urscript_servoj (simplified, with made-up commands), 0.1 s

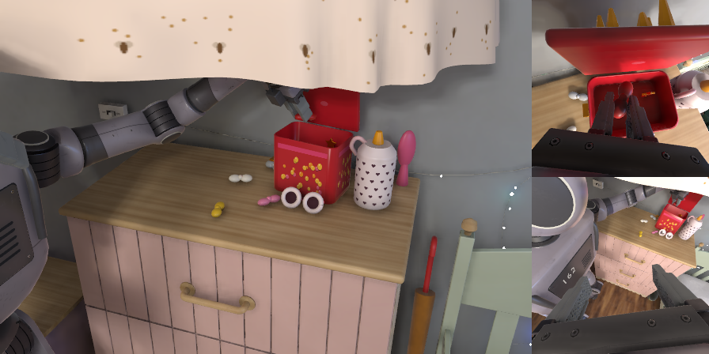R joints 100 34 -39 98 -47 91 -35, 302 -81 376, -18 79 -59, 85 42 30, 94. L joints 80 68 -38 69 -141 102 40, 461 682 200, 28 51 -81, 88 -48 1, 22. Torso joints 374. Camera 759 -437 615, -29 84 -45, 95 33 0
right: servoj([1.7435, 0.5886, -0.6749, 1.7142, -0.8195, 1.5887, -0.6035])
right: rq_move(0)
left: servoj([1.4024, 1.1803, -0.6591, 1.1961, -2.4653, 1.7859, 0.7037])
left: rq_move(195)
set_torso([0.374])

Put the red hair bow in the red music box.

left: servoj([1.3995, 1.1840, -0.6580, 1.2019, -2.4621, 1.7875, 0.7060])
left: rq_move(221)
